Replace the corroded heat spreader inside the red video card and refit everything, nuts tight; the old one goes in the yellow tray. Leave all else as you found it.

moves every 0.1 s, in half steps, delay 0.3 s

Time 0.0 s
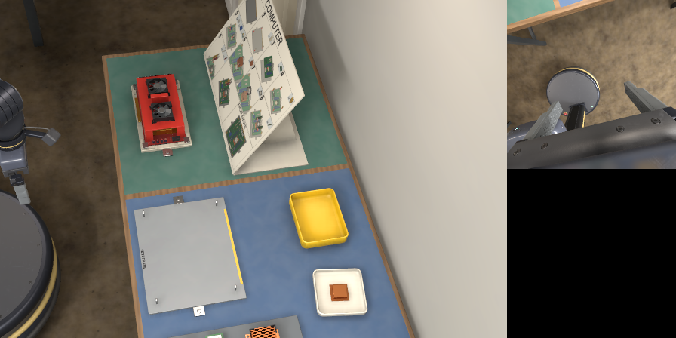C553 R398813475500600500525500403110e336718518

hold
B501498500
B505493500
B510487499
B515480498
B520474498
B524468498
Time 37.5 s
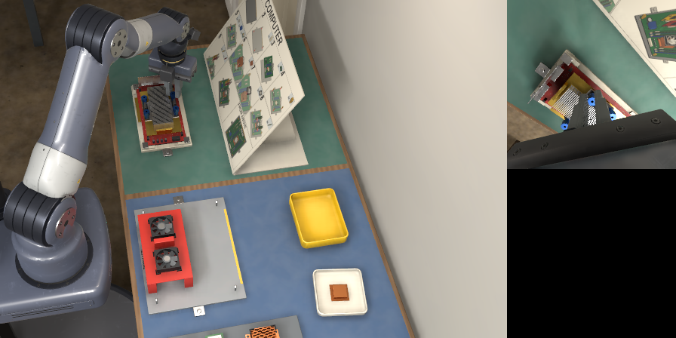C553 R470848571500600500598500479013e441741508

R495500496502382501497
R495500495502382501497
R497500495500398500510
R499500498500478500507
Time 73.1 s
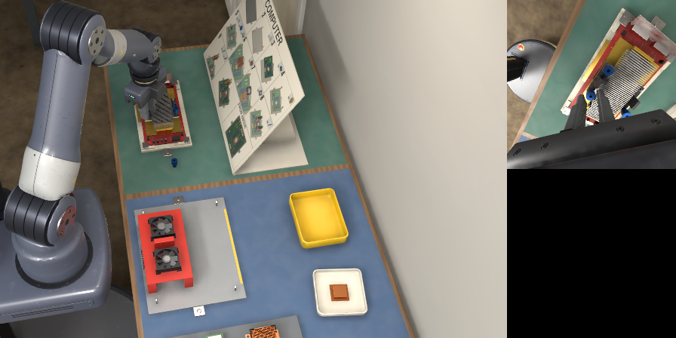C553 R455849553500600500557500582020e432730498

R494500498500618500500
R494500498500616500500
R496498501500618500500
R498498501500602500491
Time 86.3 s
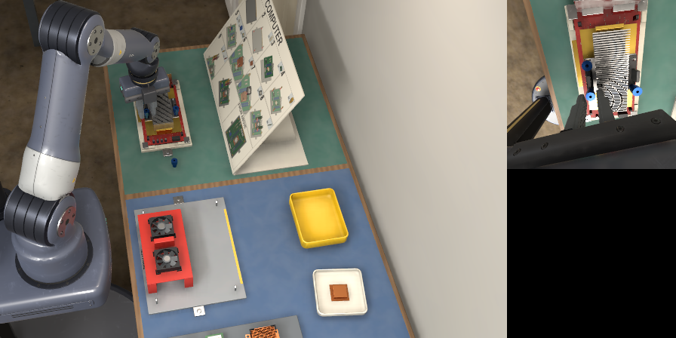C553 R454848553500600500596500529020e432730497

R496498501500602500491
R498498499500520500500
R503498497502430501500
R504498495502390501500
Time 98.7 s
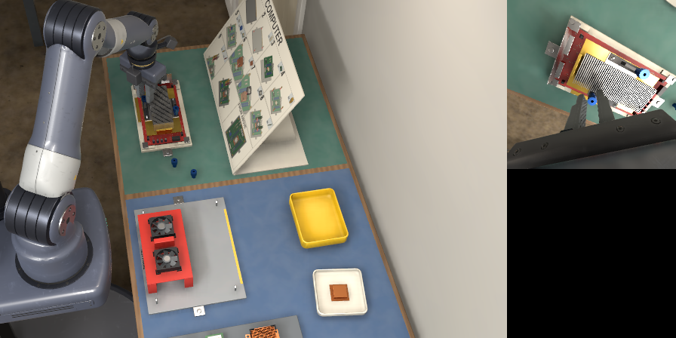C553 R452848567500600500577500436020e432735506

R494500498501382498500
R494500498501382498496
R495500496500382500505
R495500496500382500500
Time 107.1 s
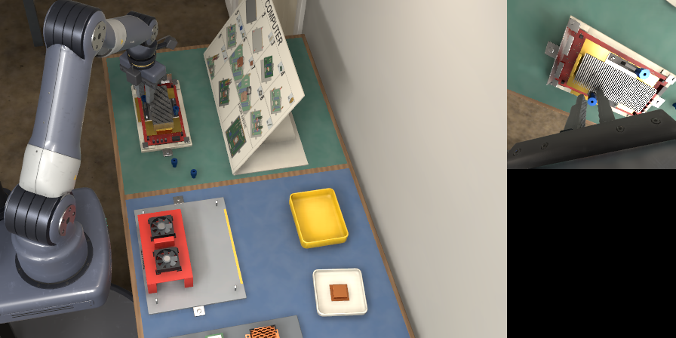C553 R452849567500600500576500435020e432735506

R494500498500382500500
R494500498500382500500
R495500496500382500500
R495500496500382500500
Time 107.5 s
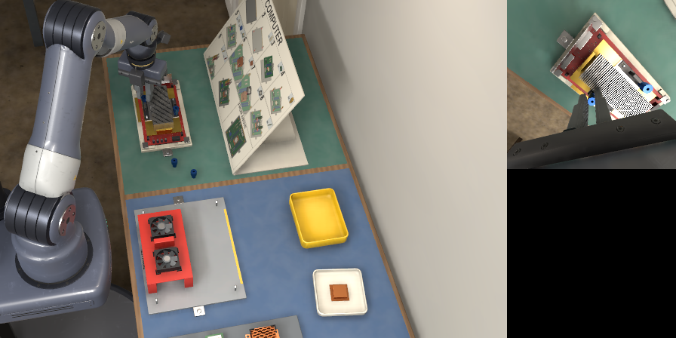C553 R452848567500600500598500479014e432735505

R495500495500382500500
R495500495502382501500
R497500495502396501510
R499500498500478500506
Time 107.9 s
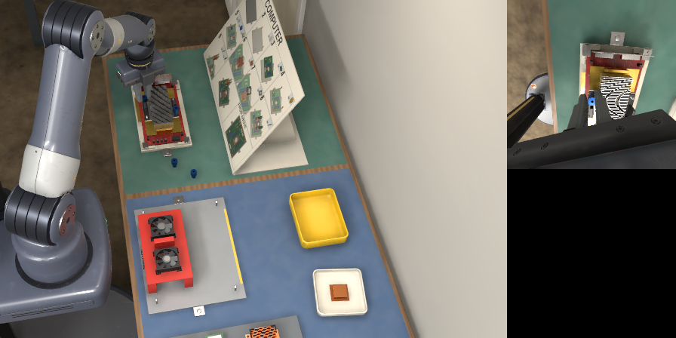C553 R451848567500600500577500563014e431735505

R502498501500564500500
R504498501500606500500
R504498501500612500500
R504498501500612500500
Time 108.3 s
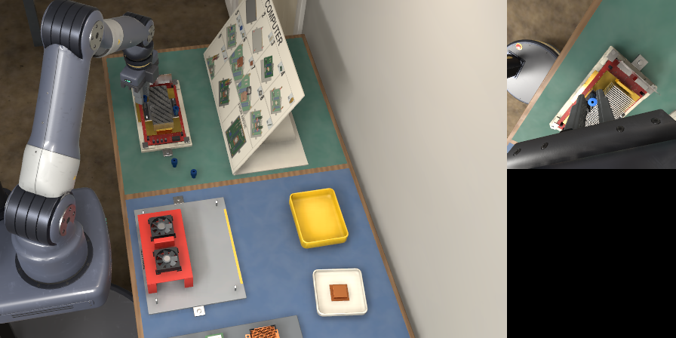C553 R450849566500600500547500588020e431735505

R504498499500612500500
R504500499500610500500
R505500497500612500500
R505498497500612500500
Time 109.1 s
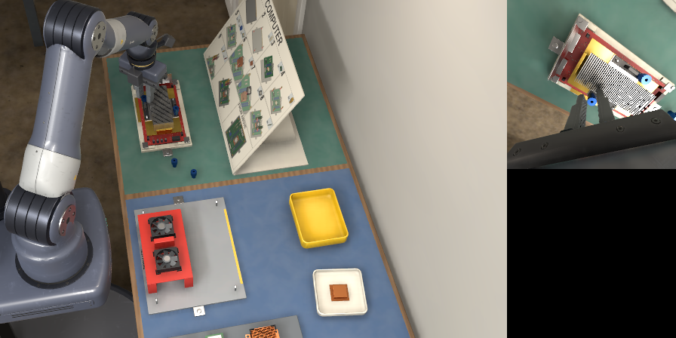C553 R452849567500600500583500444020e432735505

hold
R498498499500452500491
R496498499500406500500
R494500498500390500500
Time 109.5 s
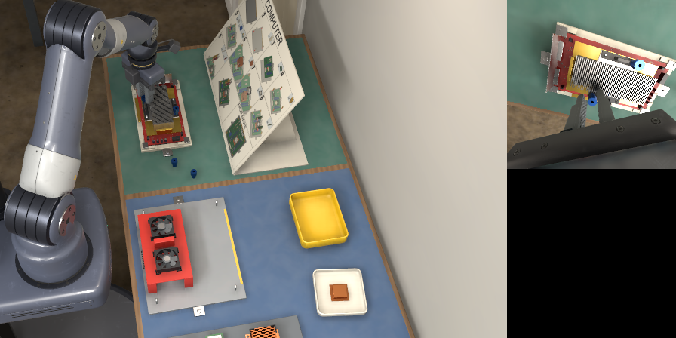C553 R453848567500600500570500429020e432735505

R494500498500388500500
R495500496500388500500
R495500496500388500496
R495500495500388500505
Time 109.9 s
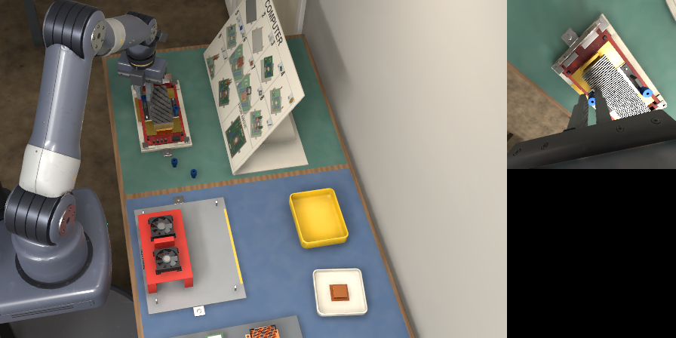C553 R452848567500600500599500487014e431735506

R495500495500388500500
R498500493500388500500
R498500493500404500510
R499500496500484500506
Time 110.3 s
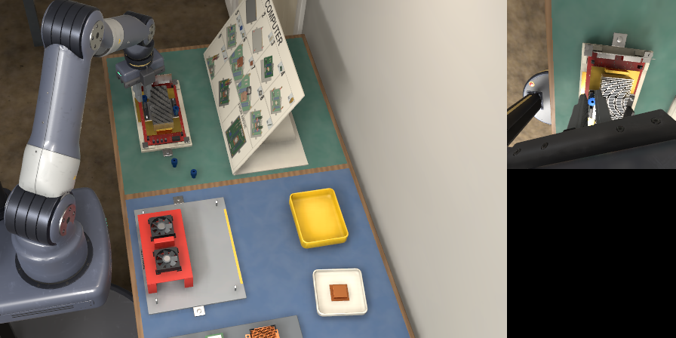C553 R451848567500600500575500566014e431735505

R502500501500572500500
R503498503500610500500
R503498503500618500500
R504498501500618500500
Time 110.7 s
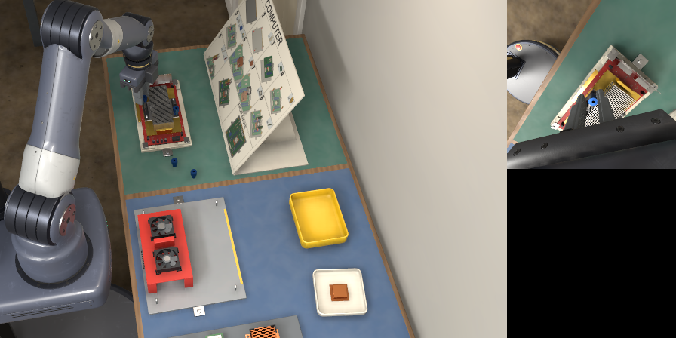C553 R450849566500600500548500588020e431735505

R506498500500618500500
R506498500502618501500
R505498497502618501500
R503498497500618500500
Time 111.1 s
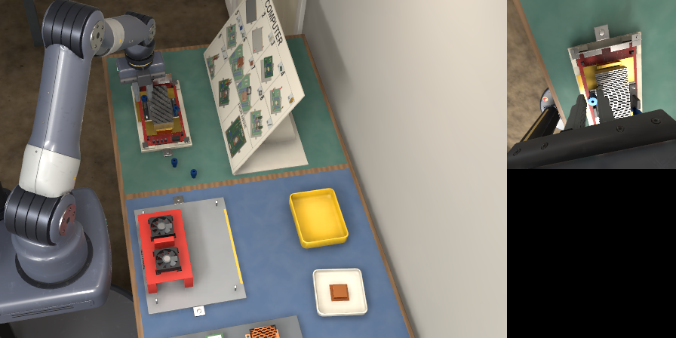C553 R451848567500600500598500518020e431735506

R503500497500602500491
R501500498500518500500
R498498499500430500500
R496498499500388500500
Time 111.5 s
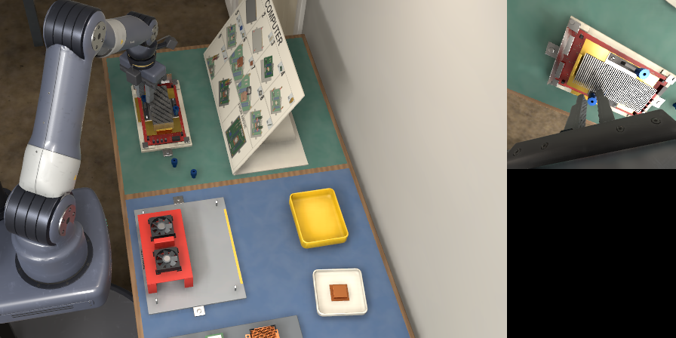C553 R452848567500600500577500436020e432735505

R494498498500382500500
R494498498500382500497
R495498496500382500497
R495498495500382500497
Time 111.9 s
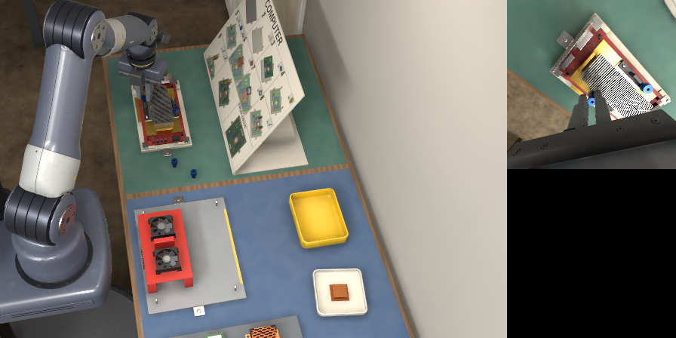C553 R452849567500600500598500480013e431735505

R495498495500382500497
R496498493500382500500
R498498493500398500507
R499498498500482500500
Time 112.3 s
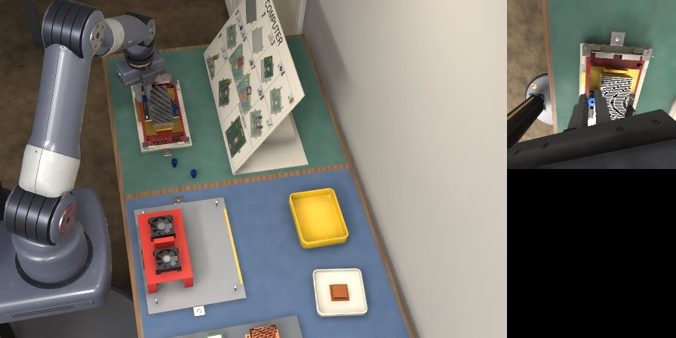C553 R451849567500600500577500564013e431735505

R502498501500570500500
R503500503500610500500
R504500501500618500500
R504498501500618500500
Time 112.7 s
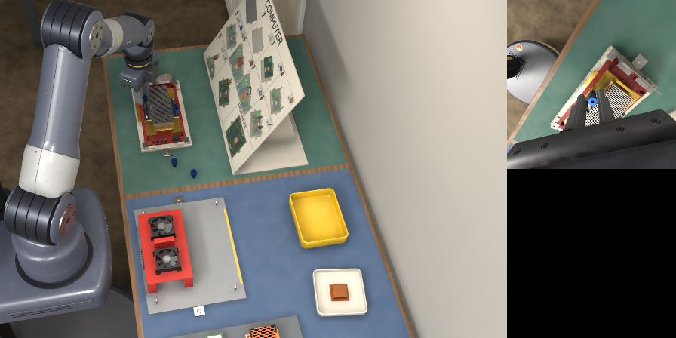C553 R450848566500600500548500588020e431735505

R504498499500618500500
R505498497500618500500
R505498497500618500500
R505498497500618500500
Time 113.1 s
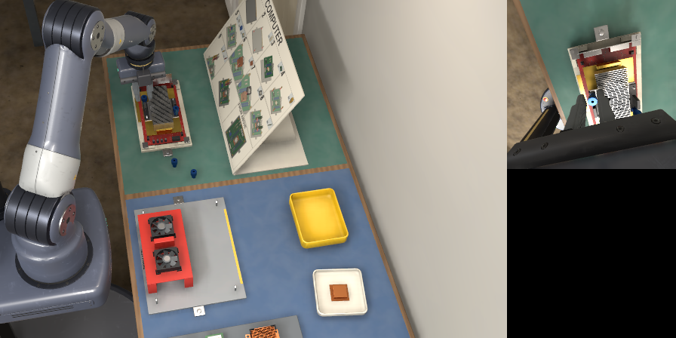C553 R451848567500600500598500518020e431735505

R503500497500602500491
R501500498500518500500
R498498499500430500500
R496498501500390500496
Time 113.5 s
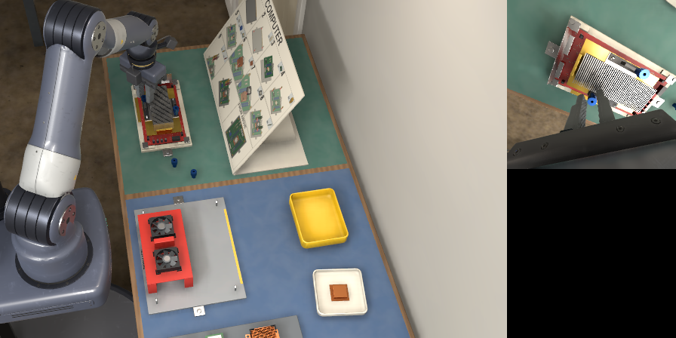C553 R452848567500600500582500443020e432735505

R494498498500382500496
R494498498502382501505
R495498496502382501500
R495498496500384500500
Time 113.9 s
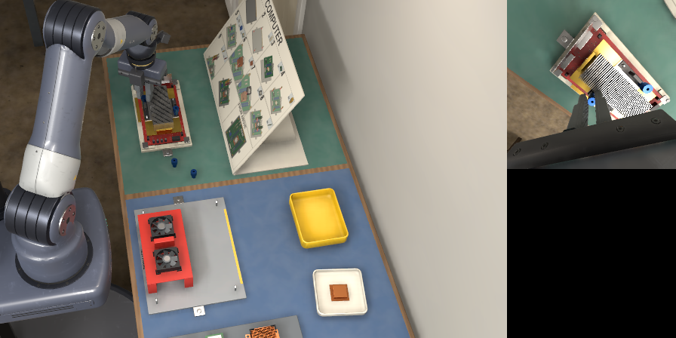C553 R452848567500600500598500480014e431735506

R495500495500382500500
R495500495500382500500
R497500495500396500510
R499500498500478500506
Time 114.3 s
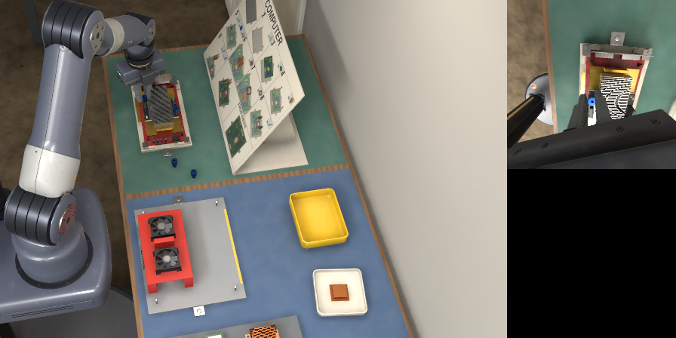C553 R451848567500600500577500563014e431735505

R502498501500566500500
R504498501500606500500
R504498501500612500500
R504498501500612500500
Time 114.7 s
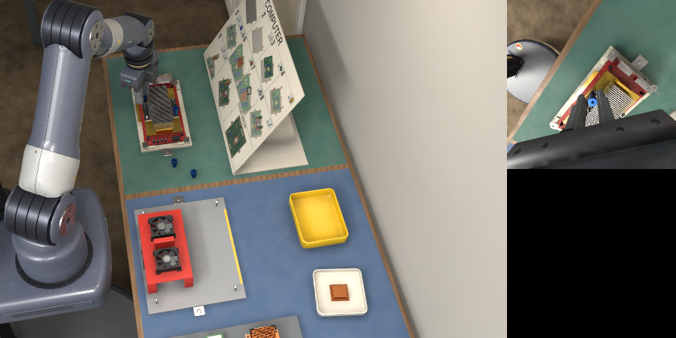C553 R450849566500600500547500588020e431735505

R504498499500610500500
R504500499500610500500
R505500497500612500500
R503498497500612500500
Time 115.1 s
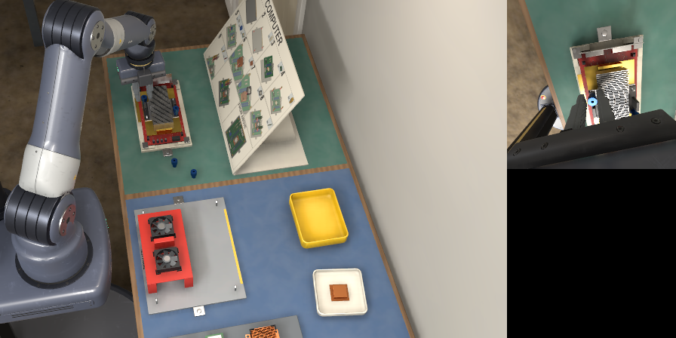C553 R451848567500600500597500524020e431735505

R503498497500602500500
R503498497500564500500
R501498498500522500500
hold
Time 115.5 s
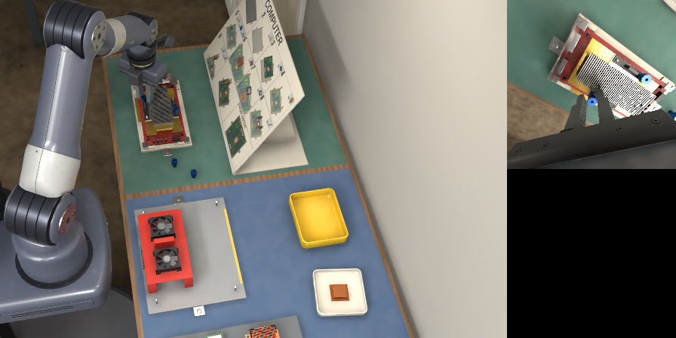C553 R452848567500600500582500443020e432735505

hold
R498498499501452498491
R496498499501406498500
R496500499500390500500
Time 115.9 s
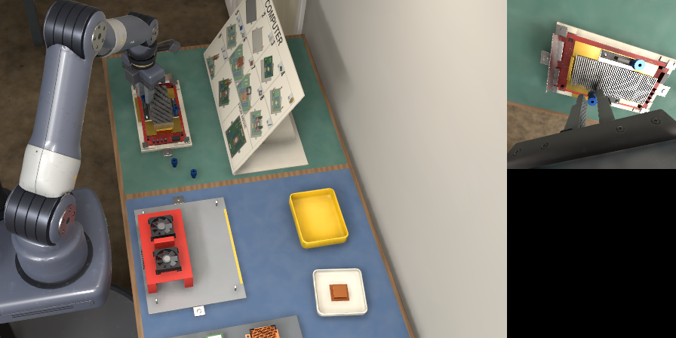C553 R452848567500600500570500429020e432735505

R494500498499390502500
R494500498500390500496
R495500496500388500500
R495500496500388500500
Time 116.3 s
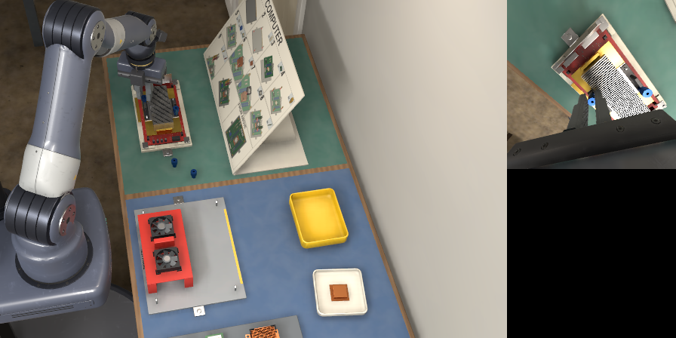C553 R452848567500600500599500488014e431735505

R495500495500388500500
R497500495500386500500
R497500495500404500510
R499500498500486500506
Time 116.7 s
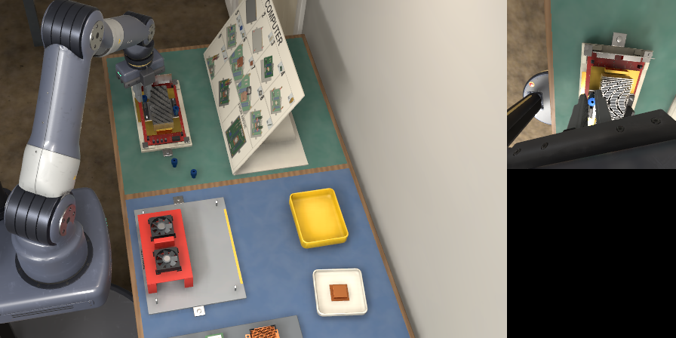C553 R451848567500600500575499566014e431735505

R502498501500572500500
R504498501500610500500
R504498501500616500500
R504498501500618500500
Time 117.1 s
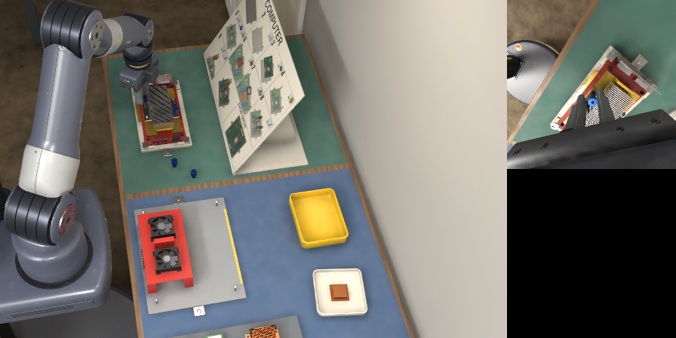C553 R450849566500600500548500588020e430735505

R504498499502618501500
R505500497502618501500
R505498497500618500500
R505498497500618500500
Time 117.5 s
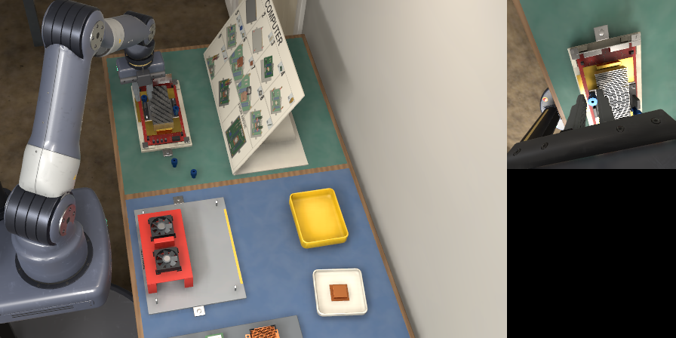C553 R451848567500600500598500518020e431735506

R503498497500602500491
R501500498500518500500
R498500501500430500500
R496500501500388500500
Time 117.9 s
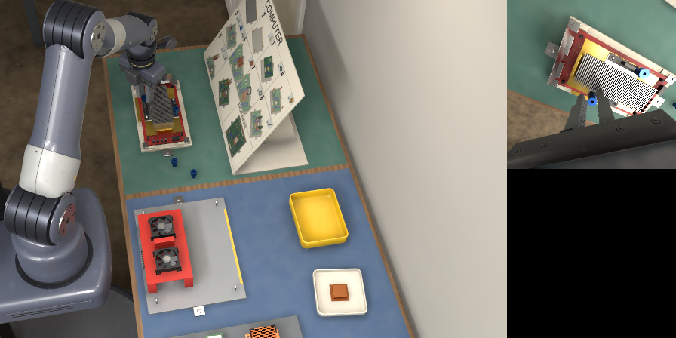C553 R452848567500600500576500435020e431735505

R494500500500380500500
R494500498500382500497
R495500496500382500497
R495500496500382500497
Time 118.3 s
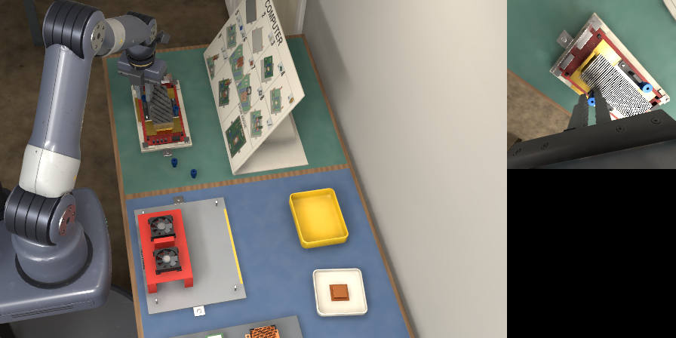C553 R452848567500600500598500480013e431735505

R495500495500382500497
R495500495499382502500
R497500495499398502507
R499500498500480500500
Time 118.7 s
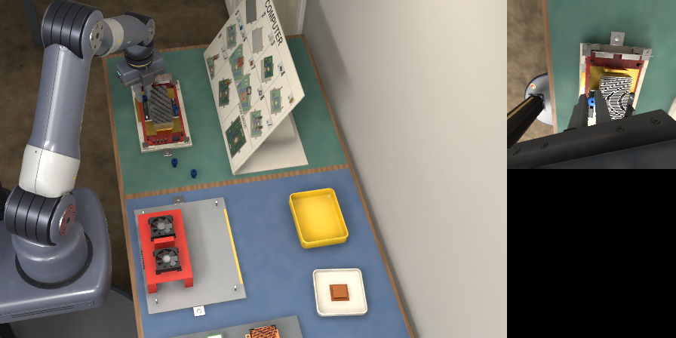C553 R451848567501600500577499564013e431735505

R502500501500570500500
R504498501500610500500
R504498501500618500500
R504498501500618500500
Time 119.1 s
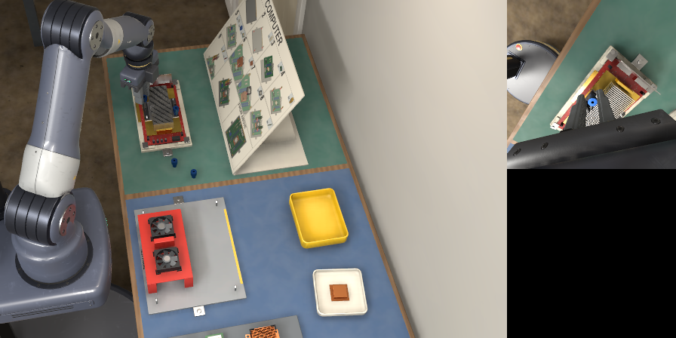C553 R450849566500600500540500592020e431735505

R504498499500618500500
R504498499500618500500
R505498497500618500500
R505500497500618500500
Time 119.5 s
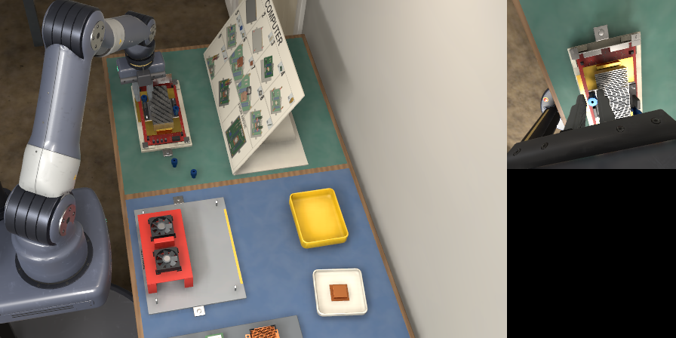C553 R451848567500600500598500518020e431735506

R503498497501602498491
R501498498501520498500
R496498499500430500500
R496498501500390500495
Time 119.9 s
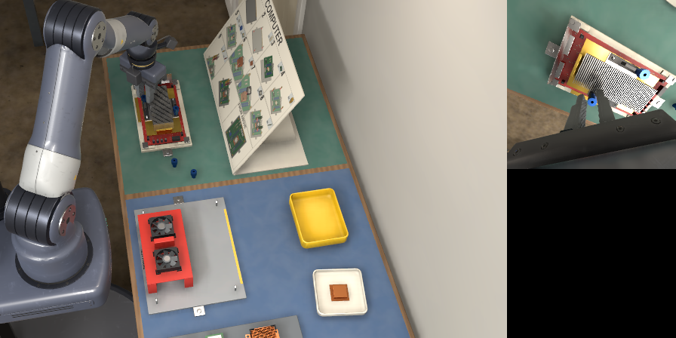C553 R452849567500600500577500436020e432735505

R494498498500382500500
R494498498499380502500
R495500496499382502500
R495500495500382500500
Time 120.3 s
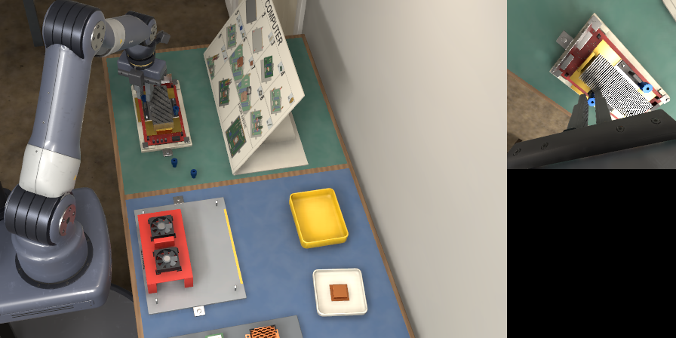C553 R452848567501600500598500479014e431735505

R495500495500382500500
R496500493500382500500
R498500493500398500510
R499500498500478500506
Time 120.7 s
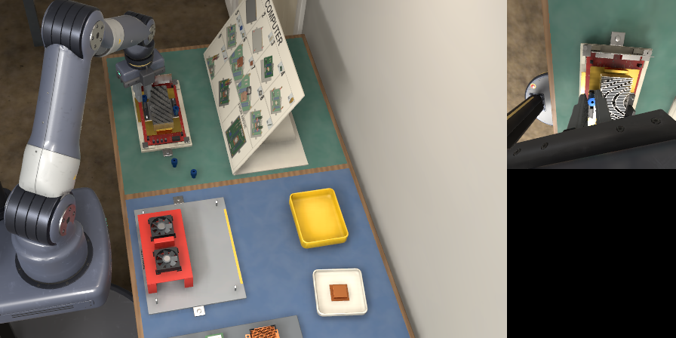C553 R451848567500600500577500564014e431735505

R502498501500564500500
R503498503500606500500
R503498503500612500500
R504498501500610500500
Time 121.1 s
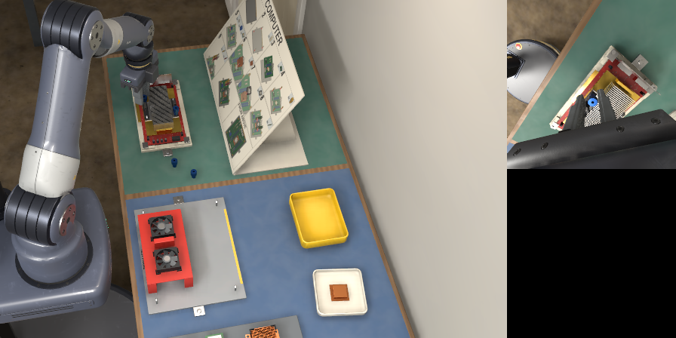C553 R450849566500600500546500589020e431735505

R504498499500612500500
R505500497500612500500
R505500497500612500500
R505498497500610500500
